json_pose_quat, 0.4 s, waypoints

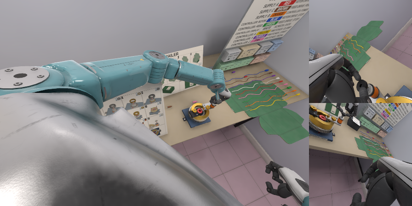R 340 -329 162, 0 0 -100, 98 20 0, 16, tips 16 25 107, 17 69 107, 6 43 74. L 575 -36 149, 1 1 -100, -77 64 0, 9, tips 18 -30 106, 18 -65 107, 7 -43 68. Base. Head 39 58. Camera 86 43 673, 41 33 -85, 63 -78 0
{"right": {"position": [0.340, -0.329, 0.162], "rotation": [0.001, 0.633, 0.774, -0.002], "gripper": 0.016, "thumb": [0.016, 0.025, 0.107], "index": [0.017, 0.069, 0.107], "middle": [0.006, 0.043, 0.074]}, "left": {"position": [0.575, -0.036, 0.149], "rotation": [0.004, -0.426, 0.905, 0.002], "gripper": 0.009, "thumb": [0.018, -0.030, 0.106], "index": [0.018, -0.065, 0.107], "middle": [0.007, -0.043, 0.068]}, "base": [0.000, 0.000, 0.000], "head": [0.681, 1.017]}

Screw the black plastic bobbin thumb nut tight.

{"right": {"index": [0.019, 0.068, 0.107]}, "left": {"position": [0.575, -0.036, 0.148], "rotation": [0.002, -0.692, 0.722, 0.003], "gripper": 0.014, "thumb": [0.018, -0.026, 0.108], "index": [0.018, -0.068, 0.107], "middle": [0.007, -0.043, 0.070]}, "base": [0.000, 0.000, -0.001]}
